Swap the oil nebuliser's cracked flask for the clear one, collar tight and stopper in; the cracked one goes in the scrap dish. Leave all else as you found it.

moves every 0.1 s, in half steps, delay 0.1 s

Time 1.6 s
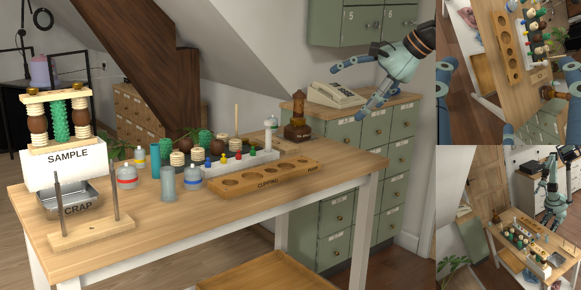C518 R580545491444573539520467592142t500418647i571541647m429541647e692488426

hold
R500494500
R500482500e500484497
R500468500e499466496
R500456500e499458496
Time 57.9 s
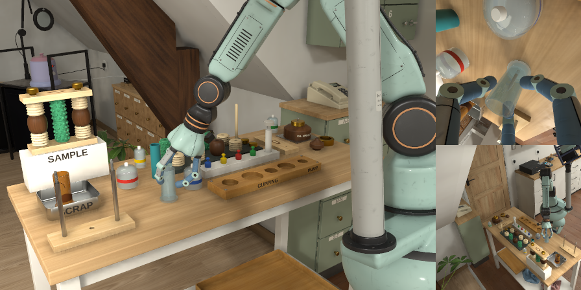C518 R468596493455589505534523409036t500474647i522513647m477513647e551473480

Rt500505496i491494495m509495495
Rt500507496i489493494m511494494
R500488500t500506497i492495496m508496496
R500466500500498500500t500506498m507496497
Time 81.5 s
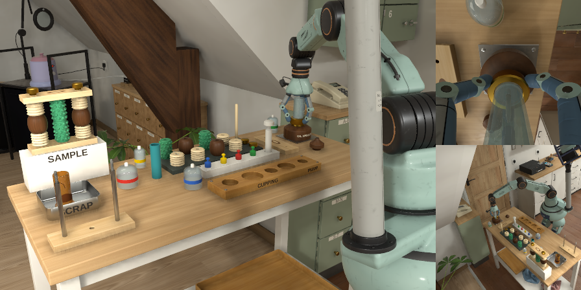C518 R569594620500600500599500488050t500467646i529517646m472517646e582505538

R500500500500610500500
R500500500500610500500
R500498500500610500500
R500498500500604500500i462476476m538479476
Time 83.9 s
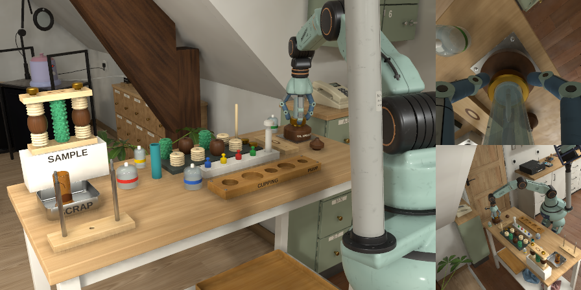C518 R569594620501600500593500463060t500462646i533519646m468519646e581505538

R500500500498390501500
R500500500500390500500
R500500500500392500500
R500500500500390500500
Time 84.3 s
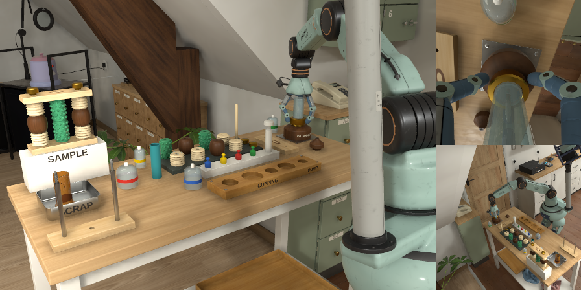C518 R569593620500600500590500543062t500461646i534520646m467520646e582505538

R500500500500390500500
R500500500500390500500
R500500500499390498500
R500500500499392498500
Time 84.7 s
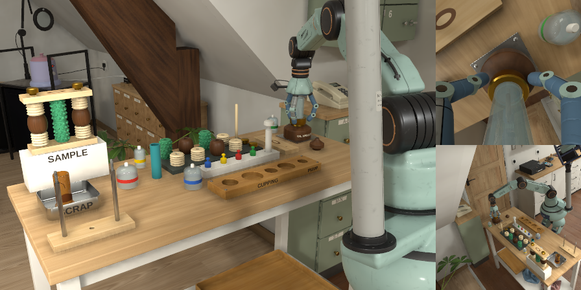C518 R569593620500600501530499596062t500461646i534520646m467520646e581504537

R500500500498390501500
R500500500498390501500
R500500500500390500500
R500500500500388500500
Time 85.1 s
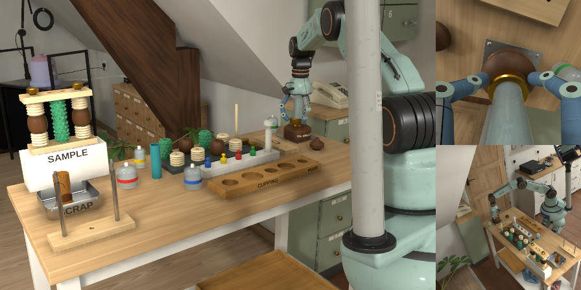C518 R569593620500600500449500586062t500461646i534520646m467520646e582504538

R500500500499392498500
R500500500499390498500
R498500501500390500500
R500500500500390500500
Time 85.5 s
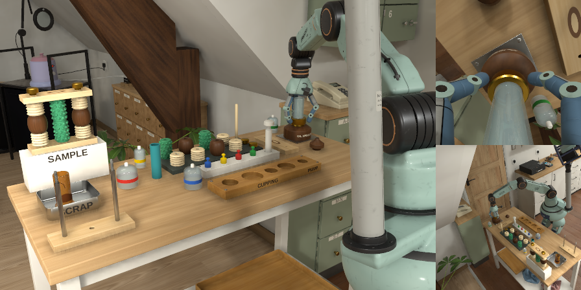C518 R569594620500600500402500522062t500461646i534520646m467520646e582505538

R500500500500390500500
R500500500500388500500
R500500500500390500500
R500500500500392500500
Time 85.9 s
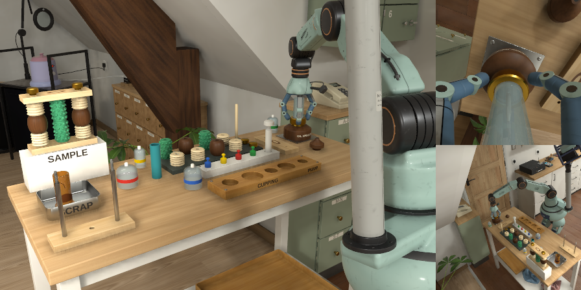C518 R569594620500600500418500443062t500461646i534520646m467520646e582505538

R500500500500388500500
R500500500499388498500
R500500500499398498500
R500500500500436500500
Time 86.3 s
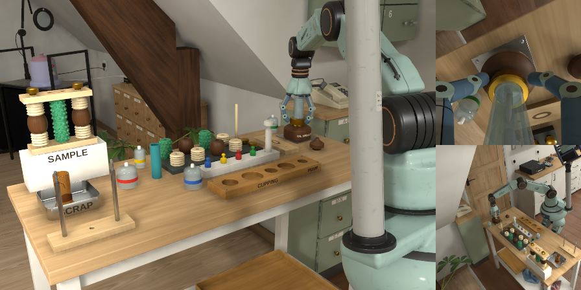C518 R569594620500600500485500401062t500461646i534520646m467520646e581505538

hold
R500498500500496500500
R500500500
hold
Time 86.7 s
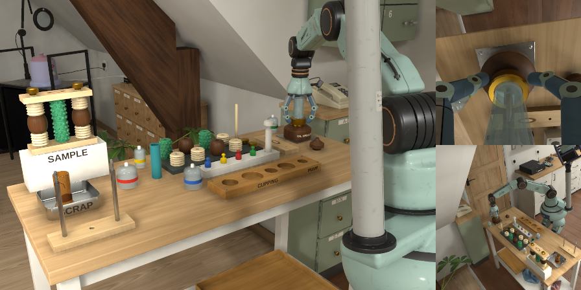C518 R569593620500600500495500400062t500461646i534520646m467520646e581505538

hold
hold
hold
R500502500
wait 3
R500500500500504500500t500511500i491494500m509494500
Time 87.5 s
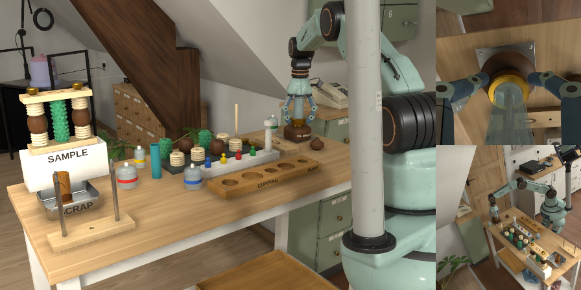C518 R569594620500600500495500400062t500461646i534520646m467520646e581505538

R500500500500510500500t500507499i490494498m509494498
R500500500500514500500t500499500i497498500m502498500
R500500500500522500500t500510497i488493496m512493496
R500500500501556502500t500523492i473485487m527484487
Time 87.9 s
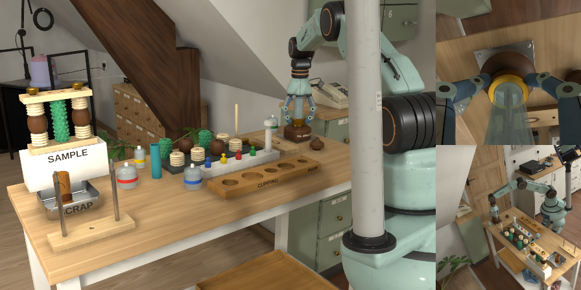C518 R569594620500600500484500401054t500465646i530517647m470518646e581505538

R500500500501592502500t500534484i461478475m539477475
R500498500500608500500t500533485
R500498500500610500500t500532485i461479476m537476476
R500498500500610500500
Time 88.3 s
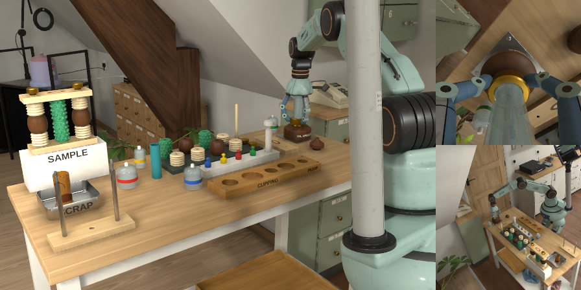C518 R569594620500600500421500438050t500467646i529516646m472518646e582505538

R500498500500610500500
R500498500500610500500
R498498501500610500500
R498498501500610500500
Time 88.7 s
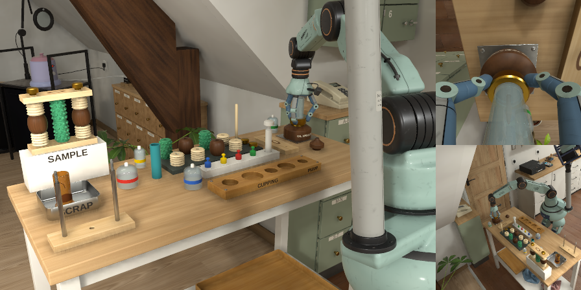C518 R569594620500600500401500516050t500467646i529516646m472518646e582505538

R500498500500610500500i461480476m536475476
R500498500502612499500
R500498500502612499500
R500498500501610502500
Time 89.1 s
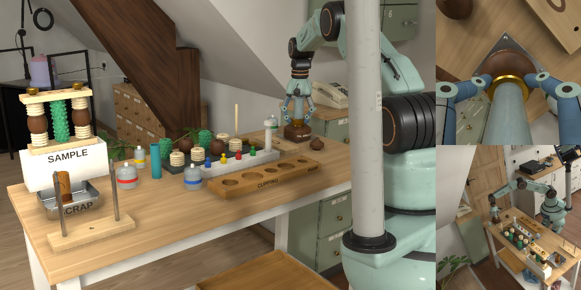C518 R569594620501600500445500584050t500467646i529516646m472518646e581505538

R500498500501610502500
R500498500500610500500
R500498500500610500500
R500498500502612499500
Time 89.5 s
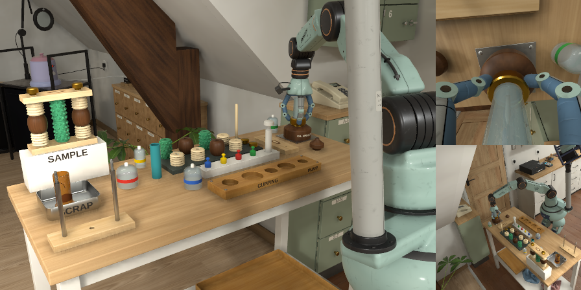C518 R569594620500600500525500597050t500467646i528516646m472517646e582505538

R500498500502610499500
R500498500500610500500
R500498500501608502500
R500498500502610499500m536474476
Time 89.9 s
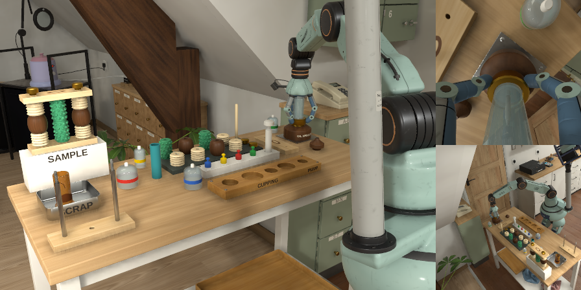C518 R569594620500600500588500548050t500467645i528516646m471517646e582505538

R500498500502610499500
R500498500500608500500
R500498500500610500500
R500498500502610499500
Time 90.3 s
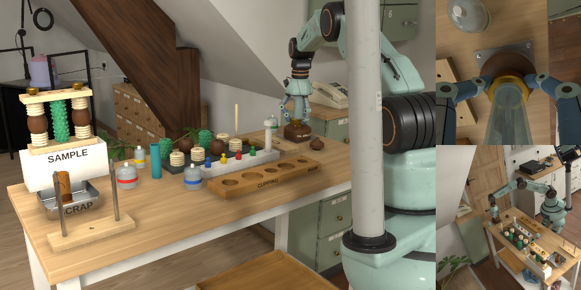C518 R569594620500600500595500467050t500467646i528516646m471517646e582505538

R499498498502610499500
R499498498500610500500
R500498500500602500500
R499498498500564500500
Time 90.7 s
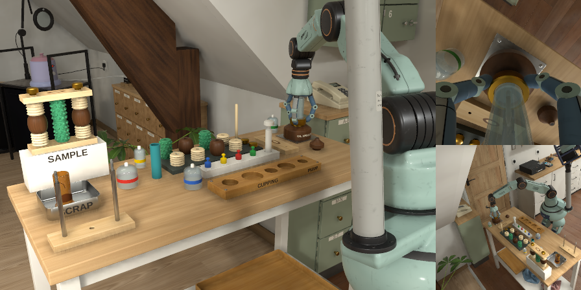C518 R569594620500600500536500407050t500467646i528516646m471517646e582505538

hold
R498498501500504500500
hold
hold
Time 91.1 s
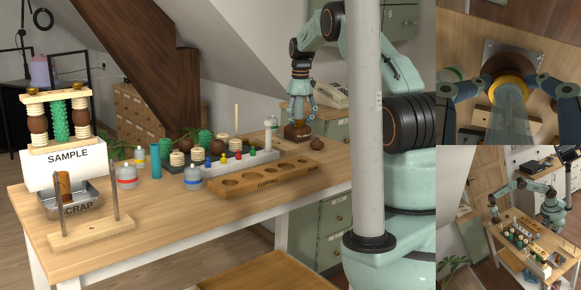C518 R569594620500600500532500405050t500467646i528517646m471517646e582505538

R499498498500494500500t500525490i470483485m529480484
R499498498500490500500t500509498i489494497m511492497
R498498501500486500500t500499500i501500500m499501500
R500498500500476500500t500497500i502501500m498502500
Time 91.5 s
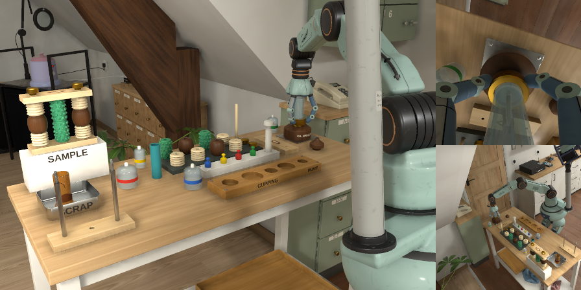C518 R569594620500600500538500407053t500466646i529518646m470518647e582505538

R499500498500448500500t500497500i502501500m498502500
R500500500500420500500
R500500500500406500500
R500502500500406500500m499500500
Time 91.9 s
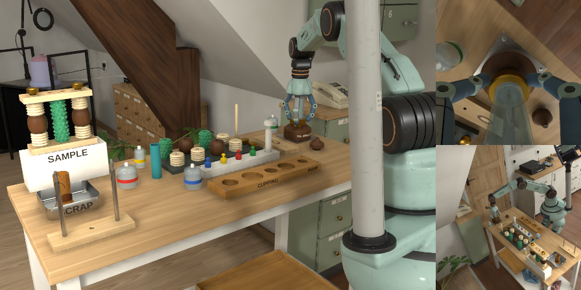C518 R569594620500600500579500439058t500463646i531519646m468519646e582505538

R500500500500404500500
R500500500500404500500i502500500m499500500
R500500500500404500500t500499500m499500500
R500500500500404500500i502501500
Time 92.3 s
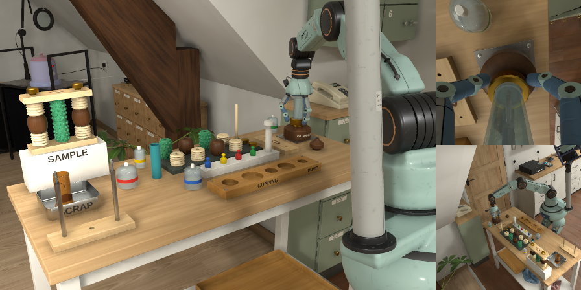C518 R569594620500600500600500506059t500463646i533519646m467519646e582505538

R500500500500402500500t500499500m499500500
R500500500500412500500t500499500
R500500500500444500500
hold
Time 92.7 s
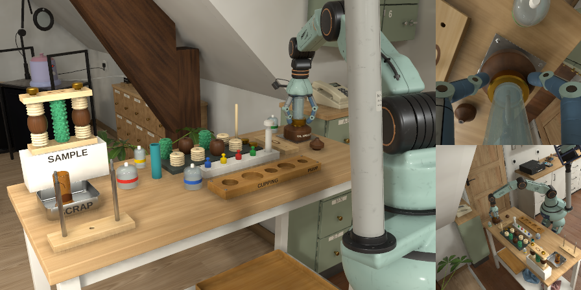C518 R569594620500600500579500561061t500461646i534520646m467519646e582505538

hold
hold
R500500500500504500500t500511501i491494500m509495500
R500500500500510500500t500507499i490494498m510494498
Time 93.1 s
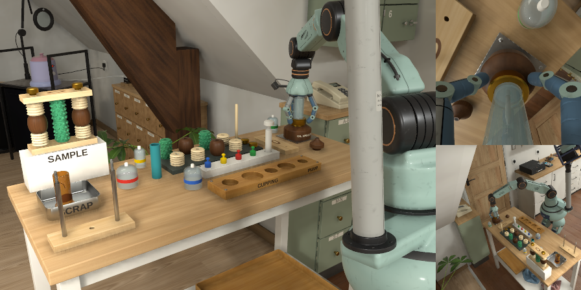C518 R569594620500600500579500561057t500464646i532518647m468518647e582505538

R500500500500514500500t500502500i497498500m501500500
R500500500500524500500t500510497i489494496m512493496
R500500500500556500500t500523492i473486488m527484488
R500500500500588500500t500534485i461478476m539477476
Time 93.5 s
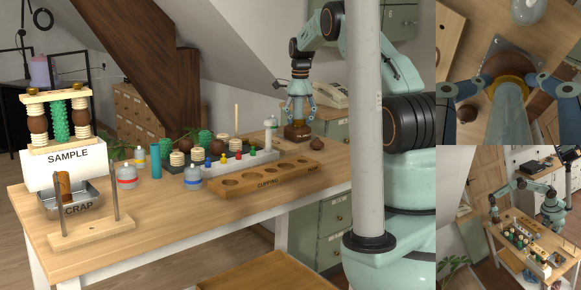C518 R569594620500600500591500541052t500467646i530516646m470518646e582505538

R500500500500604500500t500533484i460478475m539476475
R500500500500604500500
R500500500500590500500
R502498499502572499500
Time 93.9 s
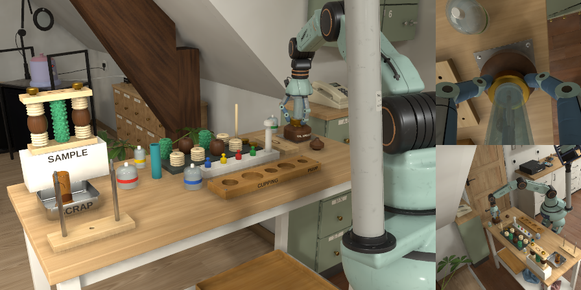C518 R569594620500600500595500470050t500468646i529516646m471517646e582505538

R502498499502558499500m539476475
R500500500500548500500
R500498500500538500500
R502498499500532500500i459480475
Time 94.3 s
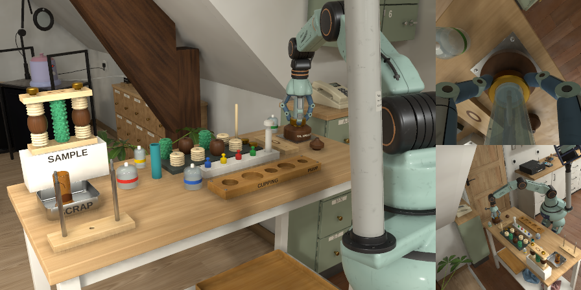C518 R569594620500600500578500437050t500468646i530515646m472518646e581505538

R502498499500528500500
R502498499500522500500i458481475m536474475
R500498500500516500500
R500498500500510500500
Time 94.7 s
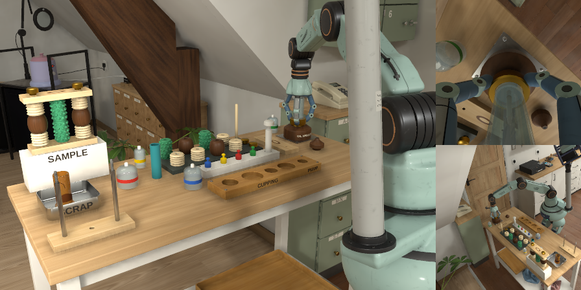C518 R569594620500600500567500425050t500468646i530515646m472518646e581505538

R502498499500508500500
R502498499500508500500
R502498499500510500500i458482474m536474475
R502498499500510500500
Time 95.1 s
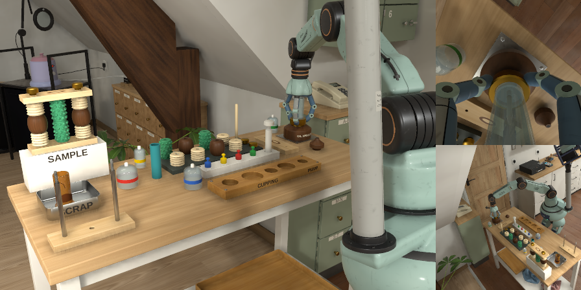C518 R569594620500600500563500422050t500468646i531514646m473519646e581505538

R502498499500510500500i457484475m535472476
R500500500500498500500
hold
hold
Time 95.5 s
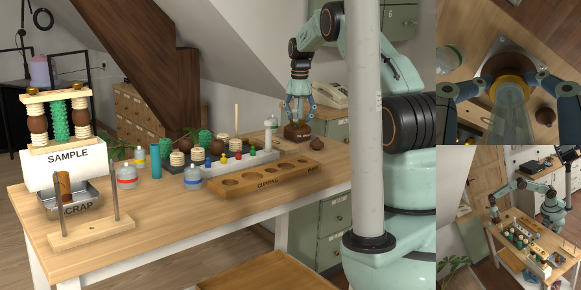C518 R569594620500600500564500423050t500468646i531515646m473519646e581505538

Ri456485475
hold
R502498499t500520493i471489488m524483489
R502496499t500503499i495498499m504496499
Rt500498500i501501500m499501500
R500494500t500497500i502502500m497501500
R500488500t500496500i503503500m495502500
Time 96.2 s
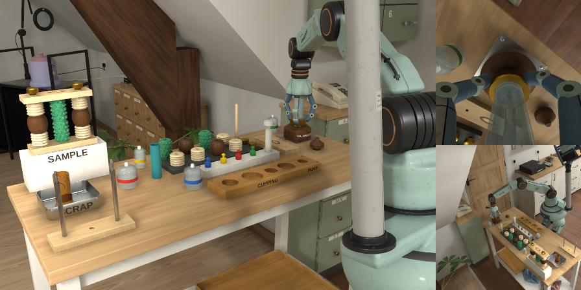C518 R569594620500600500563500422056t500465646i533516647m470520647e581505538

R500474500t500495500i503504500m495501500
R500458500i501503500m496500500
R500436500t500498500
R500416500
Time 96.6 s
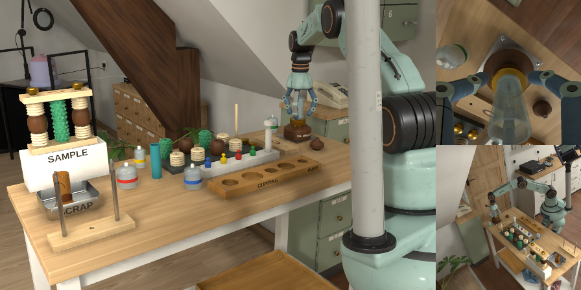C518 R569585620500600500563500422064t500460646i535519647m466521647e582502536

R500400500
R505404487500502500500
R515430452500506500500
R523460422500510500500
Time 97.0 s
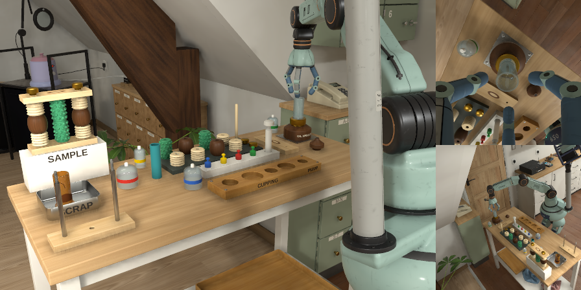C518 R571566616500600501561501421064t500460646i535520647m466520647e583492529

R528492404497512500500
R529520403497512500500
R528544412499512498500
R523560425500512500500
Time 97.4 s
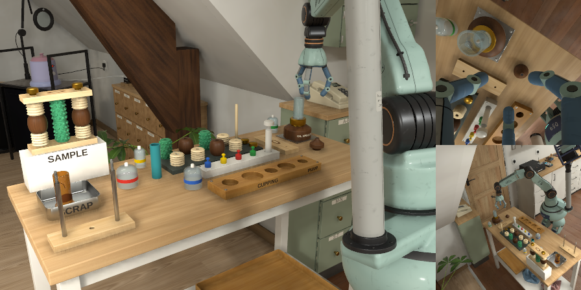C518 R577569595500600501553500416064t500460646i535520647m466520647e585477513

R515572445498510501500
R510574466497508500500
R507568483499506498500
R504554492500504500500
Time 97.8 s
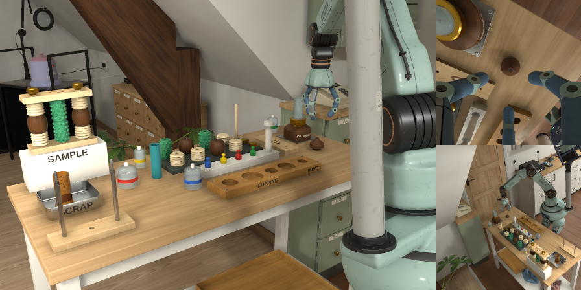C518 R580584587500600500548500412064t500460646i535520647m466520647e586476512

R500542497
R499528498500502500500
R500514500
R500504500
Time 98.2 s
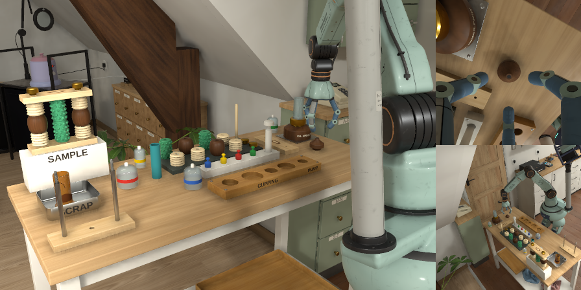C518 R580591586500600500547500412064t500460646i535520647m466520647e585478515

hold
hold
R501514502
R501532502
R501544502
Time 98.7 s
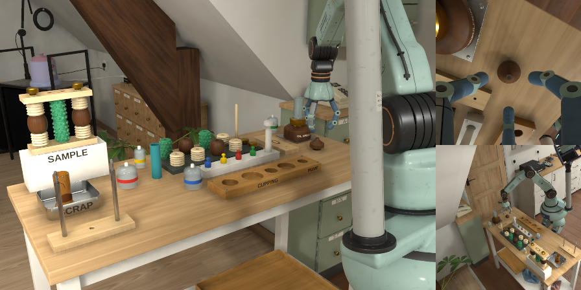C518 R580593586500600500547500411064t500460646i535520647m466520647e585479517

R500548500
R502544499
R502536499
R500530500
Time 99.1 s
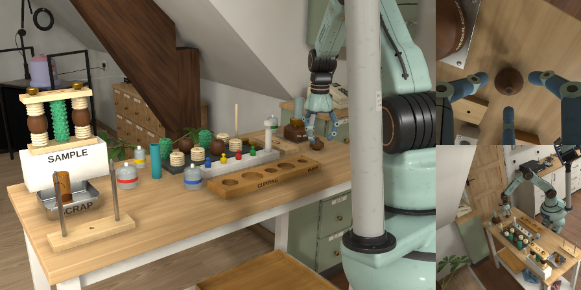C518 R580602586500600500546500411064t500460646i535520647m466520647e585483521

R500522500
R500512500
hold
hold
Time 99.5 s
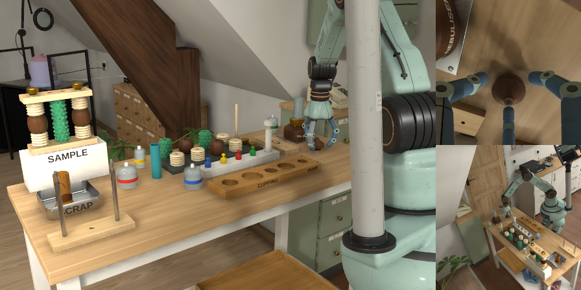C518 R580606586500600500546500411064t500460646i535520647m466520647e585485522

hold
Rt500511500i490494500m510494500
Ri489494500
Rt500512500i489494500m510493500
Rt500503500i495498499m504497499
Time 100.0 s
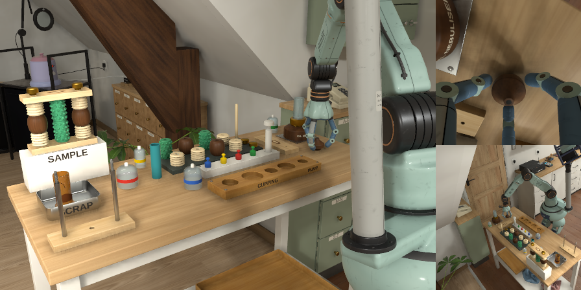C518 R580606586500600500547500411045t500470646i527515647m473516647e585485522

Rt500514494i482489491m518489491
Rt500526487i468481480m532482480
Rt500531483i463478473m537479474
hold
